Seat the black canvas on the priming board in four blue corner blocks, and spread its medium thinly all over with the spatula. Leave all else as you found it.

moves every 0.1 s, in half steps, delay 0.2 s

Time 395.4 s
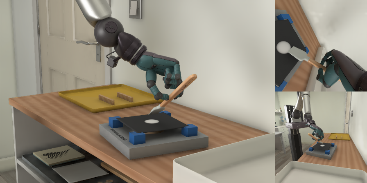C512 R520568531532582452589492545003t517533606i519559609m506545563r490543556l478542551e437453566

R483528516
R471516531
R462506544500502500500
R460500544
R463498516
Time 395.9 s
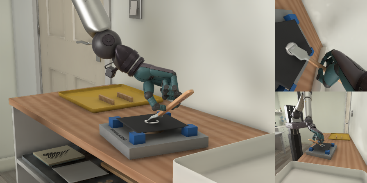C512 R517574535532582453589491544003t517533606i519559609m506545563r490543556l478542551e439457571

R470498477
R481498430
R494500396
R510500380
R525500381
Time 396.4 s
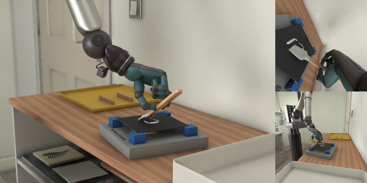C512 R512574531532582452589491544003t517533606i519559609m506545563r490543556l478542551e439455568

R533498404
R534498432
R530498483
R521498528
R499498568
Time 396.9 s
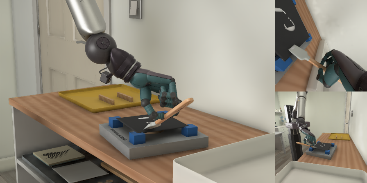C512 R517574513531582452589491544003t517533606i519559609m506545563r490543556l478542551e441458554

R474498587498500498500
R449498577
R437498552
R442498508e486488521
R461498468e497494486
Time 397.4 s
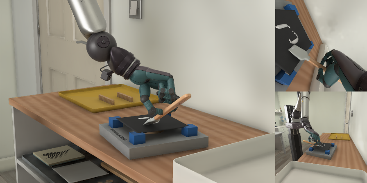C512 R513574527532582452589491544003t517533606i519559609m506545563r490543556l478542551e439456565

R489500429e508504455
R515500410
R534500414
R544498437t501504498
R542498480
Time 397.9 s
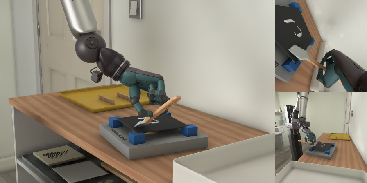C512 R511574516532582452589491544003t517533606i519559609m506545563r490543556l478542551e440456558

R534498521
R520498562
R503496592
R476498609
R451498611
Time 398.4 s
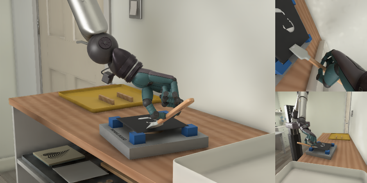C512 R518574519532582452589491544004t518533606i519559608m506545563r490543556l478542551e441458560

R426500602
R410498585
R409498559
R421498532
R456500502
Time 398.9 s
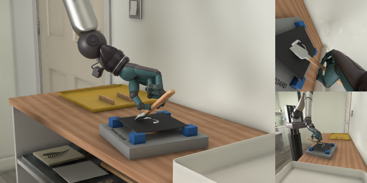C512 R505573539532582452589491544004t518533606i519559608m506545563r490543556l478542551e436454577

R493500475
R535500444
R564500419
R583498404
R589498399
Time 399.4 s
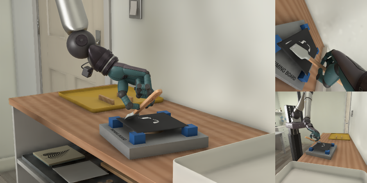C512 R504574534532582452589491544004t518533606i519559608m506545563r490543556l478542551e436454573

R580498414
R566498435
R542496462
hold
hold
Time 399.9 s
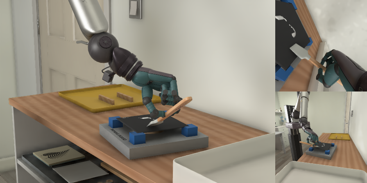C512 R519574519532582452589491544004t518533606i519559608m506545563r490543556l478542551e442458560

hold
hold
hold
hold
R498500500
R498500502
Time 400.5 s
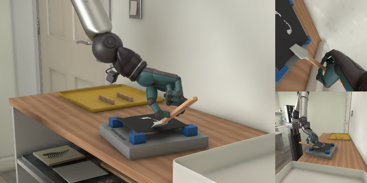C512 R520573518532582452589491544004t518533606i519559608m506545563r490543556l478542551e442459559

hold
hold
hold
R502500522498498502500
R504500546496496504500
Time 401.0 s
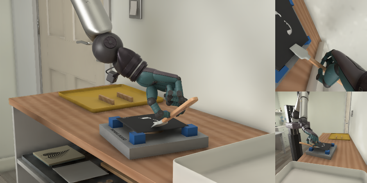C512 R520574518532582452589491544004t518533606i519559608m506545563r490543556l478542551e442459559

R504500580
R500498600
R498498601
R504498586
R513498547
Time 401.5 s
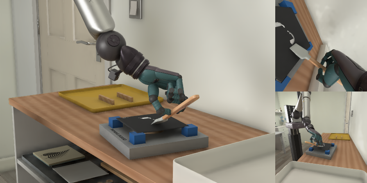C512 R521574530531582451589493546004t518533606i519559608m506545563r490543556l478542551e441459569

R523500508
R533500465
R538500434e523516446
R536498412e523516427
R529498405e518514418
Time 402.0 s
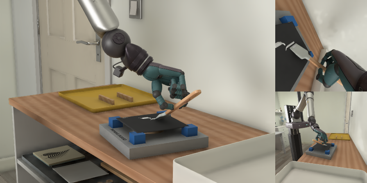C512 R525574535531581451589494546004t518533606i519559608m506545563r490543556l478542551e442460570

R514498412e511508423
R495498428e504502439
R468498459e495492474
R441498492e487482507
R421498532e480474542
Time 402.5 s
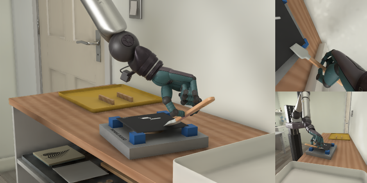C512 R529574519531581451589494546004t518533606i519559608m506545563r490543556l478542551e444461557

R412498565e473472569
R423498594498500498500e471476589
R444498608e471484597
R476498607e477494591
R507498592e485504574
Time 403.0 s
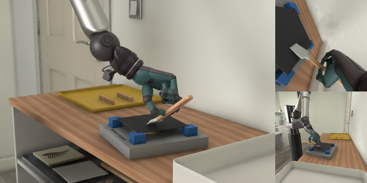C512 R515574528532581451589493546004t518533606i519559608m506545563r490543556l478542551e439457570

R542500556e502516540
R566500518e517522504
R588500475e533528463
R599498440e541530428
R592498413e541530402
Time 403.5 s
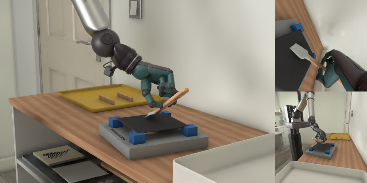C512 R520574542532581450589493546004t518533606i519559608m506545563r490543556l478542551e440459577

R576498398500500500500
R549498403
R520496420
R487496451
R458498484
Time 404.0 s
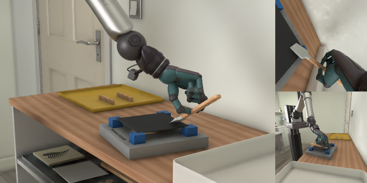C512 R535574525531581450589494546004t518533606i519559608m506545563r490543556l478542551e445464558

R434498523
R421498554
R420498582
R429498601
R451498613
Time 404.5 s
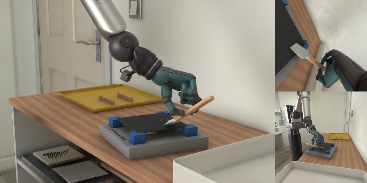C512 R526574526532581451589493546004t518533606i519559608m506545563r490543556l478542551e442459564

R473498615
R496498603
R512500581
R526500544
R535498507
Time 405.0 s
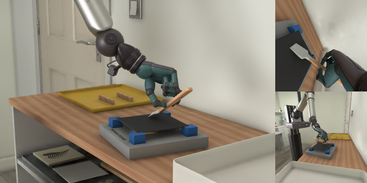C512 R520574547531581450589494546004t518533606i519559608m506545563r490543556l478542551e438459582

R543498464
R548498433
R553498404
R552498390
R545498383
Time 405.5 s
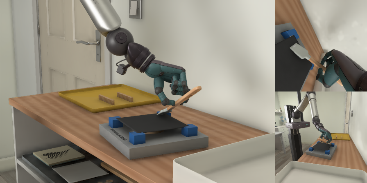C512 R527574545531581450589494546004t518533606i519559608m506545563r490543556l478542551e441461576

R535498388
R521498406
R507498427
R498498454
hold
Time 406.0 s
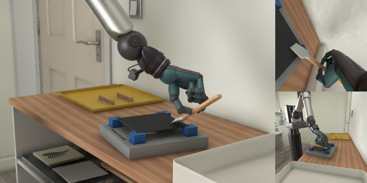C512 R535574524531581450589494546004t518533606i519559608m506545563r490543556l478542551e445463555

hold
hold
hold
R482498506498498500500
R463498516498498502500
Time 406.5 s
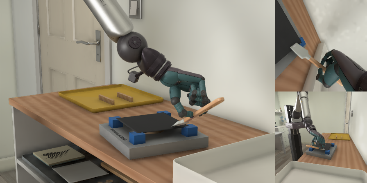C512 R534574520531581450589494546004t518533606i519559608m506545563r490543556l478542551e445463553

R441498536
R423498558
R409500577498500500500
R402498588
R398498586
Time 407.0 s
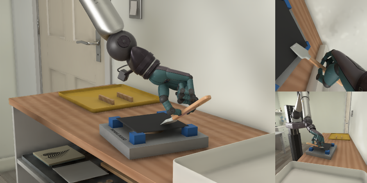C512 R524574528531581450588495547004t518533606i519559608m506545563r490543556l478542551e441458562

R401498578
R411498559
R425498535
R444500501
R461500470
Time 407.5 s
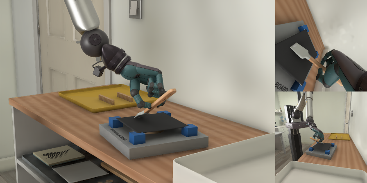C512 R506574543531580450588495547004t518533606i519559608m506545563r490543556l478542551e435453577

R481500433
R499500408
R517498388
R532498378
R539498380
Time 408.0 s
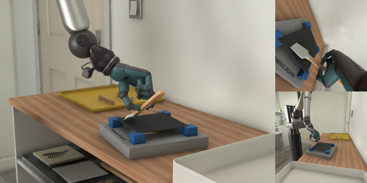C512 R503574532531580449588495547004t518533606i519559608m506545563r490543556l478542551e436453569

R541500389
R538498412
R530498441
R518498478t499505497i501492496
R503498514
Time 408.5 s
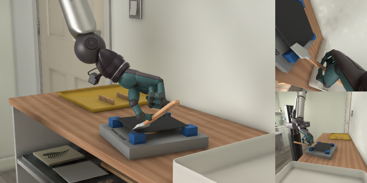C512 R510574511531581450588495546004t518533606i519559608m506545563r490543556l478542551e439456553

R487498553
R474498585
R464498610e487490598
R462498624e481490610
R464498628e475492613
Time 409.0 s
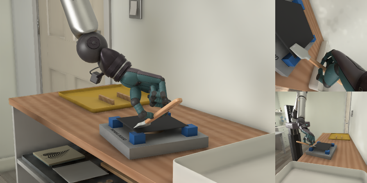C512 R509574521531581450588495547003t518533606i519559609m506545563r490543556l478542551e438454560

R470498622e472494603
R482500600e476500585
R499500576498500500500e484504564
R524500544
R550498513
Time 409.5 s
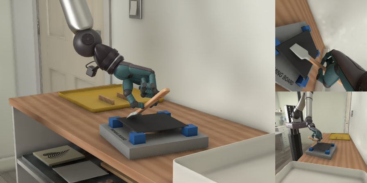C512 R504574544531580449588495547003t518533606i519559609m506545563r490543556l478542551e434453579

R570498477
R583498444
R580500414
R570498391
R546498377
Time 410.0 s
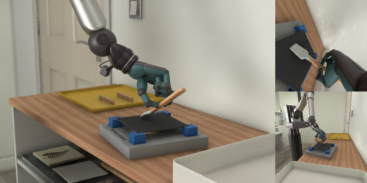C512 R517574539531580449588496547003t518533606i519559609m506545563r490543556l478542551e439457574

R522498373
R497498390
R482498413
R481498446
hold
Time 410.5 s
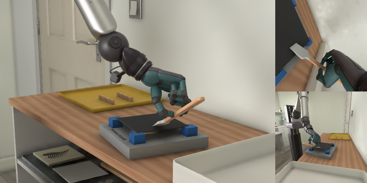C512 R522574517531580449588496547003t518533606i519559609m506545563r490543556l478542551e442458554

hold
hold
hold
R485498508500500496500
R470498521501500494500
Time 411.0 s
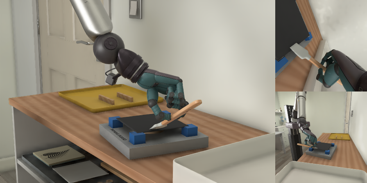C512 R520574514531580449588495547003t518533606i519559609m506545563r490543556l478542551e441458551

R456498546
R449498571
R447498600
R453498617
R464498626
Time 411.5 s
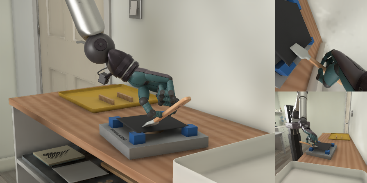C512 R513574524533580450588493547003t518533606i519559609m506545563r490543556l478542551e439456560

R476500623
R492500605
R510498581
R533498545
R552498513
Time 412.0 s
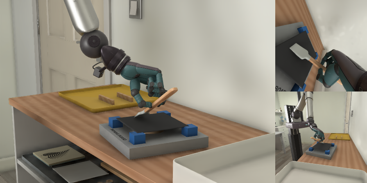C512 R510574546533580450588493547003t518533606i519559609m506545563r490543556l478542551e436454578

R570500475
R579500442
R580498412
R572498391
R557498380
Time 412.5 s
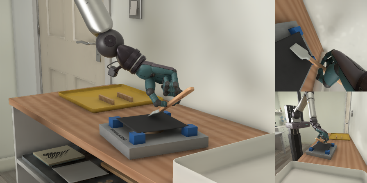C512 R523574542533580449588493546003t517533606i519559609m506545563r490543556l478542551e440458573

R539498382
R522498399
R511496427
R505498471
R505498514498500498500
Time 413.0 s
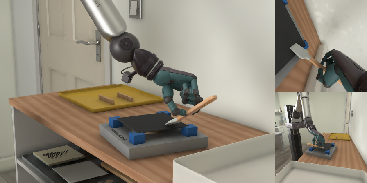C512 R531574521533580450588493547003t518533606i519559609m506545563r490543556l478542551e444461553

R502498560
R497498595
R486498620
R477498631
R466498628
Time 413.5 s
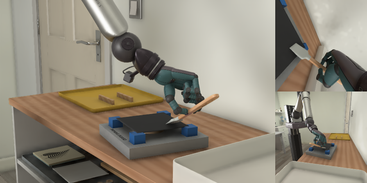C512 R531574531534579449588493547003t517533606i519559609m506545563r490543556l478542551e444461563

R459498615
R454498587
R455498553
R452498507
R452498464
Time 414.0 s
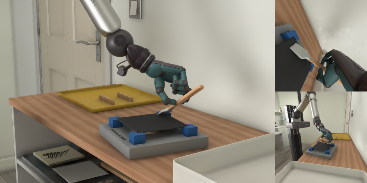C512 R525574552534579449588493547003t518533606i519559609m506545563r490543556l478542551e439460583

R456500422
R469500390
R498498374
R528500371
R563498385
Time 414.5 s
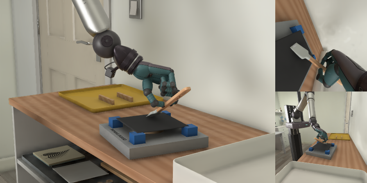C512 R518574539533579449588493547003t518533606i519559609m506545563r490543556l478542551e439457573

R587500407
R598498438
R593498467
R568496499
R539496528
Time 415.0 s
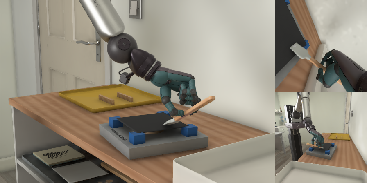C512 R533574522533579449588493547003t518533606i519559609m506545563r490543556l478542551e445463556

R504498558
R478498583
R457498599
R444498610
R434498607
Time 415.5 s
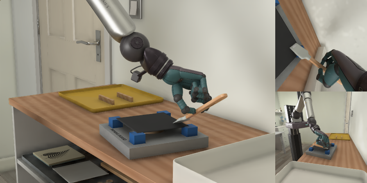C512 R535574532534579449588493547003t517533606i519559609m506545563r490543556l478542551e445463566

R431498595
R437496572
R446498547
R464498526
hold
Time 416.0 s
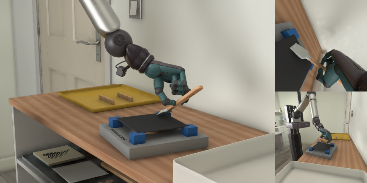C512 R524574551534579449588493547003t518533606i519559609m506545563r490543556l478542551e439460584

hold
hold
hold
R494500484
R493500467500500498500
R498500436
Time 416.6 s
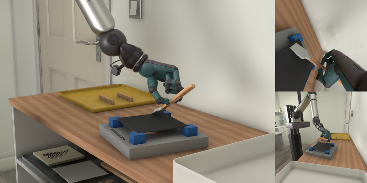C512 R521574552533579449588493547003t518533606i519559609m506545563r490543556l478542551e437460586

R505500411
R515500388
R524498375
R526498373
R522498379
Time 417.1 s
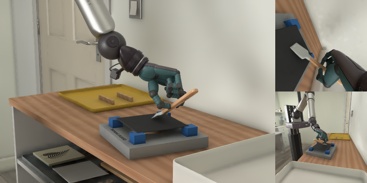C512 R523574535534579449588492546003t518533606i519559609m506545563r490543556l478542551e441460572

R512498400
R501498428
R484498463
R468498497
R447498533
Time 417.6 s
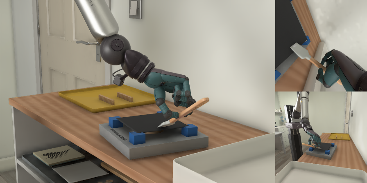C512 R525574517534579449588492547003t518533606i519559609m506545563r490543556l478542551e443460556

R432498563
R416498585
R407498597
R403498598
R406500588
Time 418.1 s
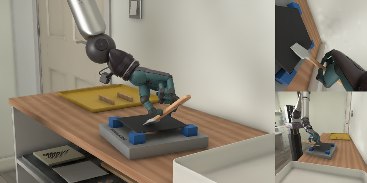C512 R512574529534579449588492547003t518533606i519559609m506545563r490543556l478542551e439456567

R418500566
R434500543498500500500
R459498510
R484500481
R511500447
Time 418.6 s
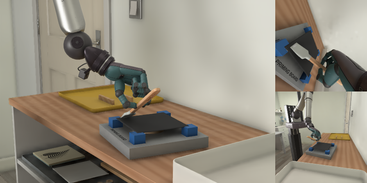C512 R498574542534578448588492547003t518533606i519559609m506545563r490543556l478542551e434452578

R530500421e525512447
R544500395
R553500384
R557498382
R558498392
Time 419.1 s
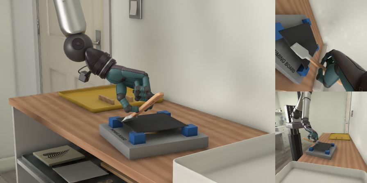C512 R503574527534578448588492547003t518533606i519559609m506545563r490543556l478542551e438454568

R550498415
R543498444
R533498485
R522498522
R512498565
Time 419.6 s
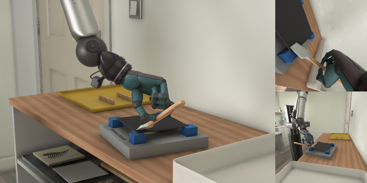C512 R513574512534579448588492547003t518533606i519559609m506545563r490543556l478542551e441458556

R503498596
R496498623
R489498638
R490498642
R491498632
